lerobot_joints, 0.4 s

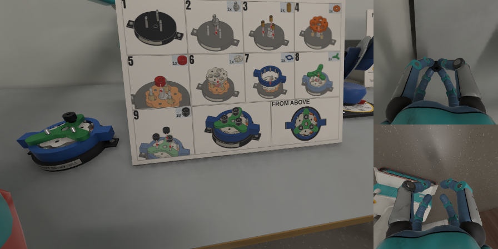R joints -12 52 -101 76 -41 -33 -24, -155 -411 451, -2 0 -100, -89 45 1, 30, tips 0 -22 123, 21 0 123, 0 22 123, -21 0 123. L joints 68 77 -72 70 -83 81 -79, 506 534 887, 0 0 -100, 7 -100 0, 14, tips 0 15 122, 13 0 123, 0 -13 123, -14 0 123. Torso joints 406. Base. Head 34 34. Camera 150 50 1016, 68 47 -57, 56 -83 0
{"right_j1.pos": -11.7, "right_j2.pos": 51.5, "right_j3.pos": -100.8, "right_j4.pos": 76.3, "right_j5.pos": -40.7, "right_j6.pos": -33.2, "right_j7.pos": -24.1, "right_grip.pos": 24, "right_thumb_x.pos": 0.0, "right_thumb_y.pos": -21.9, "right_thumb_z.pos": 123.3, "right_index_x.pos": 21.1, "right_index_y.pos": 0.0, "right_index_z.pos": 122.9, "right_middle_x.pos": 0.0, "right_middle_y.pos": 21.5, "right_middle_z.pos": 123.0, "right_ring_x.pos": -21.1, "right_ring_y.pos": 0.0, "right_ring_z.pos": 122.9, "left_j1.pos": 67.6, "left_j2.pos": 76.5, "left_j3.pos": -71.5, "left_j4.pos": 69.6, "left_j5.pos": -83.3, "left_j6.pos": 80.8, "left_j7.pos": -78.7, "left_grip.pos": 11, "left_thumb_x.pos": 0.0, "left_thumb_y.pos": 14.6, "left_thumb_z.pos": 122.4, "left_index_x.pos": 13.0, "left_index_y.pos": 0.0, "left_index_z.pos": 123.5, "left_middle_x.pos": 0.0, "left_middle_y.pos": -12.8, "left_middle_z.pos": 123.2, "left_ring_x.pos": -14.2, "left_ring_y.pos": 0.0, "left_ring_z.pos": 123.1, "t1.pos": 405.8, "forward.pos": 0.0, "left.pos": 0.0, "turn_left.pos": 0.0, "pan.pos": 34.4, "tilt.pos": 34.4}

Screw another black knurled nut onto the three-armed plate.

{"right_j1.pos": -11.7, "right_j2.pos": 51.6, "right_j3.pos": -100.8, "right_j4.pos": 76.3, "right_j5.pos": -40.7, "right_j6.pos": -33.2, "right_j7.pos": -24.2, "right_grip.pos": 24, "right_thumb_x.pos": 0.0, "right_thumb_y.pos": -22.0, "right_thumb_z.pos": 123.3, "right_index_x.pos": 21.4, "right_index_y.pos": 0.0, "right_index_z.pos": 123.3, "right_middle_x.pos": 0.0, "right_middle_y.pos": 21.4, "right_middle_z.pos": 123.7, "right_ring_x.pos": -21.4, "right_ring_y.pos": 0.0, "right_ring_z.pos": 123.3, "left_j1.pos": 71.7, "left_j2.pos": 76.7, "left_j3.pos": -69.8, "left_j4.pos": 82.9, "left_j5.pos": -84.1, "left_j6.pos": 85.2, "left_j7.pos": -74.8, "left_grip.pos": 0, "left_thumb_x.pos": 0.0, "left_thumb_y.pos": 3.7, "left_thumb_z.pos": 116.4, "left_index_x.pos": -6.9, "left_index_y.pos": 0.0, "left_index_z.pos": 112.1, "left_middle_x.pos": 0.0, "left_middle_y.pos": 6.0, "left_middle_z.pos": 112.3, "left_ring_x.pos": 3.9, "left_ring_y.pos": 0.0, "left_ring_z.pos": 112.9, "t1.pos": 405.8, "forward.pos": 0.0, "left.pos": 0.0, "turn_left.pos": 0.0, "pan.pos": 34.3, "tilt.pos": 34.4}
